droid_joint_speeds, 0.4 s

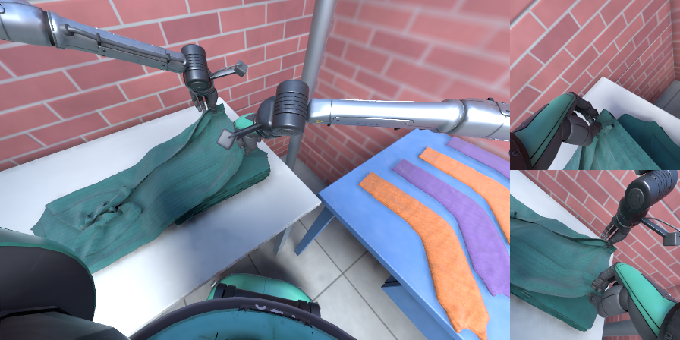R joints 98 26 -94 113 -125 58 -124, 450 99 938, 6 7 -100, 73 67 9, 0, tips 17 45 121, 20 60 126, 5 58 125, -13 52 122, -28 53 109. L joints -48 141 41 99 65 -57 96, 614 248 937, 9 4 -100, -89 -45 -10, 1, tips 18 -45 122, 21 -63 127, 5 -59 126, -13 -52 122, -28 -53 109. Torso joints 230. Base. Head 10 45. Camera 139 14 1273, 59 12 -80, 17 -98 -2

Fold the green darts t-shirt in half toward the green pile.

[-0.09, 0.02, -0.08, -0.05, -0.10, -0.09, -0.02, 1.00, 0.000, 0.000, 0.000, 0.000, 0.000, 0.000, 0.000, 0.000, 0.000, 0.000, 0.000, 0.000, 0.000, 0.000, 0.000, -0.16, 0.08, 0.00, -0.12, -0.02, 0.08, 0.06, 1.00, 0.000, 0.000, 0.000, 0.000, 0.000, 0.000, 0.000, 0.000, 0.000, 0.000, 0.000, 0.000, 0.000, 0.000, 0.000, 0.000, 0.000, 0.000, 0.000, 0.00, 0.00]
